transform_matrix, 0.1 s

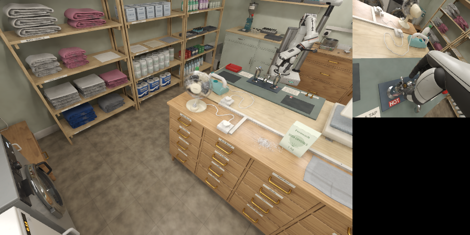R 571 -106 1054, 0 0 -100, 45 -89 0, 23, tips 22 34 176, 22 97 178, 9 62 104, -14 57 93, -30 56 83. Base. Camera 2167 -401 1662, -69 -30 -66, -42 91 2
matrix: 0.894 0.448 0.001 0.571 0.448 -0.894 -0.002 -0.106 0.000 0.002 -1.000 1.054; gripper: 0.023; thumb: 0.022 0.034 0.176; index: 0.022 0.097 0.178; middle: 0.009 0.062 0.104; ring: -0.014 0.057 0.093; little: -0.030 0.056 0.083
base: 0.000 0.000 0.000

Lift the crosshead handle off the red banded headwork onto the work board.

matrix: 0.894 0.447 0.001 0.571 0.447 -0.894 -0.002 -0.106 0.000 0.002 -1.000 1.053; gripper: 0.022; thumb: 0.021 0.036 0.176; index: 0.022 0.096 0.178; middle: 0.009 0.062 0.105; ring: -0.014 0.058 0.093; little: -0.030 0.055 0.084
